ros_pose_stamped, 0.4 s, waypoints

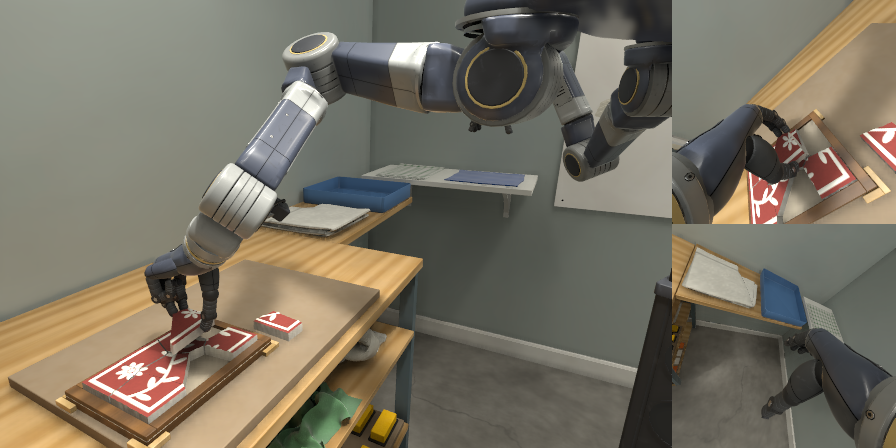R 508 -326 1177, 0 0 -100, 100 0 0, 96, tips 15 -12 123, 21 106 124, 4 106 125, -13 107 122, -28 104 102. L 338 543 950, 10 5 -99, -91 -39 -11, 48, tips 15 -15 124, 24 -78 125, 6 -79 125, -10 -43 56, -22 -42 51. Base. Camera -235 653 1253, 81 -51 -29, -54 -84 0
right_pose: {position: {x: 0.5076, y: -0.3260, z: 1.1770}, orientation: {x: -0.707, y: -0.707, z: 0.000, w: 0.001}}
right_gripper: {position: 0.0960}
right_thumb: {thumb_x: 0.0150, thumb_y: -0.0119, thumb_z: 0.1231}
right_index: {index_x: 0.0211, index_y: 0.1056, index_z: 0.1242}
right_middle: {middle_x: 0.0039, middle_y: 0.1062, middle_z: 0.1253}
right_ring: {ring_x: -0.0125, ring_y: 0.1067, ring_z: 0.1216}
right_little: {little_x: -0.0282, little_y: 0.1043, little_z: 0.1022}
left_pose: {position: {x: 0.3384, y: 0.5433, z: 0.9498}, orientation: {x: -0.833, y: 0.551, z: -0.029, w: 0.049}}
left_gripper: {position: 0.0485}
left_thumb: {thumb_x: 0.0146, thumb_y: -0.0149, thumb_z: 0.1242}
left_index: {index_x: 0.0237, index_y: -0.0775, index_z: 0.1254}
left_middle: {middle_x: 0.0064, middle_y: -0.0792, middle_z: 0.1252}
left_ring: {ring_x: -0.0099, ring_y: -0.0434, ring_z: 0.0557}
left_little: {little_x: -0.0217, little_y: -0.0416, little_z: 0.0514}
base: {forward: 0.0000, left: 0.0000, turn_left: 0.000}

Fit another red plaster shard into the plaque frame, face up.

right_pose: {position: {x: 0.5076, y: -0.3262, z: 1.1770}, orientation: {x: -0.707, y: -0.707, z: 0.000, w: 0.001}}
left_pose: {position: {x: 0.2836, y: 0.5355, z: 0.9378}, orientation: {x: -0.807, y: 0.586, z: -0.040, w: 0.062}}
left_gripper: {position: 0.0339}
left_thumb: {thumb_x: 0.0163, thumb_y: -0.0322, thumb_z: 0.1214}
left_index: {index_x: 0.0231, index_y: -0.0691, index_z: 0.1244}
left_middle: {middle_x: 0.0056, middle_y: -0.0694, middle_z: 0.1233}
left_ring: {ring_x: -0.0103, ring_y: -0.0428, ring_z: 0.0558}
left_little: {little_x: -0.0210, little_y: -0.0407, little_z: 0.0522}
base: {forward: 0.0002, left: -0.0004, turn_left: 0.000}
